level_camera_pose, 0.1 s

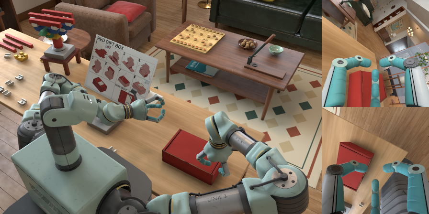R 203 885 671, 11 99 13, -61 17 -77, 39, tips 0 -28 133, 24 13 133, -24 14 132. L 11 874 977, 91 17 39, 16 -99 6, 21, tips 0 19 132, 16 -9 132, -16 -9 133. Base. Camera 1806, 0 67 74, 100 0 0
R551721418511599513439517423039t500500500i500500500m500500500 L503719494591517539516401506021t500500500i500500500m500500500 B500500500

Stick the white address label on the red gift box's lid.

R551721418511599513439517423040 L503719494591517539516401507021 B488546502
